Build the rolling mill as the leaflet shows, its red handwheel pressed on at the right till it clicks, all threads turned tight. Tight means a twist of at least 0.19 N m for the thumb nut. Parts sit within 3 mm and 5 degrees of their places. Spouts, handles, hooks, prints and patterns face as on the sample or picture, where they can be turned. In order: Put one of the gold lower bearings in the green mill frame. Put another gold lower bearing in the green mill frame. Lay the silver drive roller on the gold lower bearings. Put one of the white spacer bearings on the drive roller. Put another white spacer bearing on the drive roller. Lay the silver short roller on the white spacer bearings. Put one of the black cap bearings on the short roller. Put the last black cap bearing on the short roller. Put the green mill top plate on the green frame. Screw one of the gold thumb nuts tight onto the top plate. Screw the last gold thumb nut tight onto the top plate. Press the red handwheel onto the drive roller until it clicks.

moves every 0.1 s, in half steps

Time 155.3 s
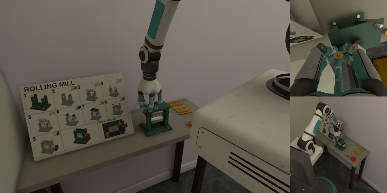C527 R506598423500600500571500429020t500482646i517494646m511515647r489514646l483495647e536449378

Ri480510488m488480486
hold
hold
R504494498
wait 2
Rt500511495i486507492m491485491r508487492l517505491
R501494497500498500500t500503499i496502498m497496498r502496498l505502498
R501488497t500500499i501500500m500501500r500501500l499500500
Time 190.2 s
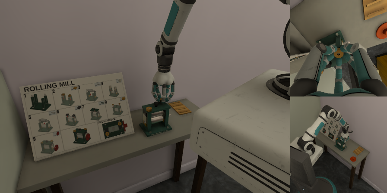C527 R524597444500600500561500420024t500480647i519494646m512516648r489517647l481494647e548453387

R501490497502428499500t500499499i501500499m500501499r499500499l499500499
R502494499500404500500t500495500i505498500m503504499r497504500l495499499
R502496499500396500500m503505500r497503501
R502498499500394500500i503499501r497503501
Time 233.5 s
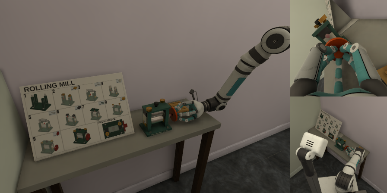C527 R544621446404512476512599501020t500482646i518494646m511515646r490514646l483494646e635523428

R485498491
R485498491499498503500
R481496491
R480498489
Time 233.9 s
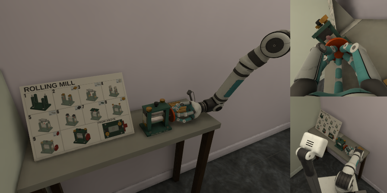C527 R540621445404509473510600501020t500482646i518494646m511515646r490514646l483494646e634526426

R483498490
R486498493
R489498494
R489496494t501517490i478509486
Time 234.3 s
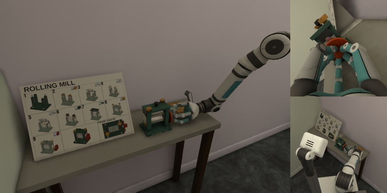C527 R537622443404509473510600501020t500482646i518494645m511515646r490514646l484494646e633527424

hold
hold
R495496498
R499496498
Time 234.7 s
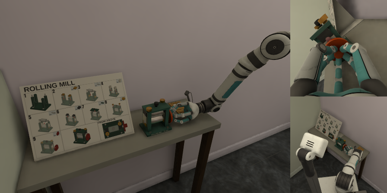C527 R537622443404510473510600501020t500482646i518494645m511515646r490514646l484494646e633527424

R503496501
R505496502
hold
R504496500500500500500
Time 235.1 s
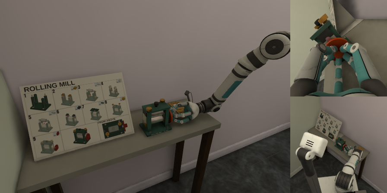C527 R538622443404510473510600501020t500482646i518494646m511515646r490514646l484494646e633527425

hold
hold
R502498499t501513493i483507490m489484489r512484489l516506490
R499498498t500504498i494502497m496494497r504494497l506502497
R499496498499500498500t500499500i501500500m500501500r500501500l499500500
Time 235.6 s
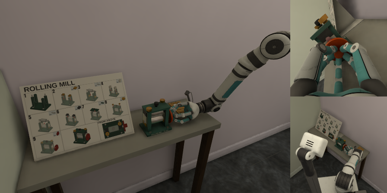C527 R538621443404510473510600501022t500481646i519494646m512516646r489515647l483494646e633527425

R499496498497500499500
Rt500499500m500500499r500500499
R502498499501500502500i501500499m500500499r500500499l500499499
R510498504503500501500t500497500i503499500m502502500r499501500l498499500
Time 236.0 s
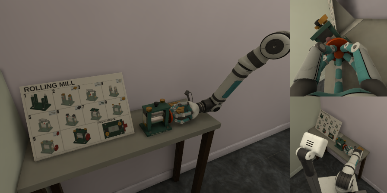C527 R538621443404510473510600500026t500480646i520493646m513518646r488517647l481494646e633526425

R521498509t500493500i507497500m504505500r495506500l493497500
R536496513t500490500i510497501m506508500r492510499l488496500
R541492516501500497500t500490501i509497501m506508501r492510500
R534474514504500490500m504506500r495506500
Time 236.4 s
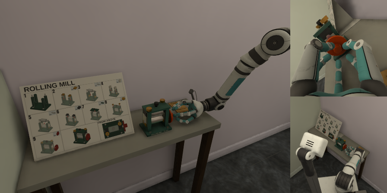C527 R544621446404511473511599501044t500470646i529491646m517524646r482525646l472491646e636524428

R523452510507500480500m502503500r498502501l497499501
R518434506508500473500
R515424505509498468500l499500501
R512420504510498466500
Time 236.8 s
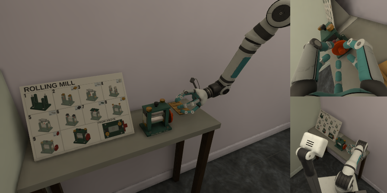C527 R549607448409533475532594507050t500467647i531490647m519527646r480527647l469490647e635498431

R512422504510498466500
R512426504509500468500
R512434502508500471500
R509452501506498478500
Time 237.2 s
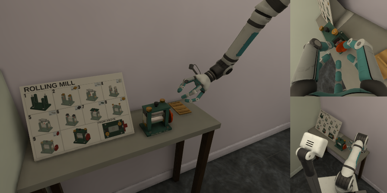C527 R551593449419554478552584513050t500467647i531490647m519527646r480527647l468490647e637473426

R504470500504500488500
R503484501502500495500
hold
hold
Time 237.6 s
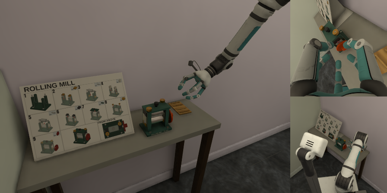C527 R552590450421557478556582514050t500467647i531490647m519527646r480527647l468490647e638467424

R502498499500500500500
hold
hold
hold
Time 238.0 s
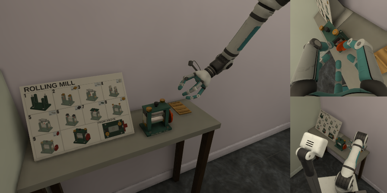C527 R552590450421557478556582514050t500467647i531490647m519527646r480527647l468490647e638467424

hold
hold
hold
hold
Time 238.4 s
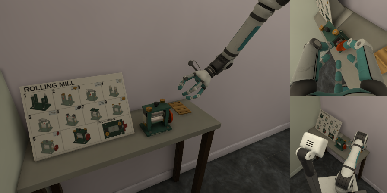C527 R552590450421557478556582514050t500467647i531490647m519527646r480527647l468490647e638467424

done
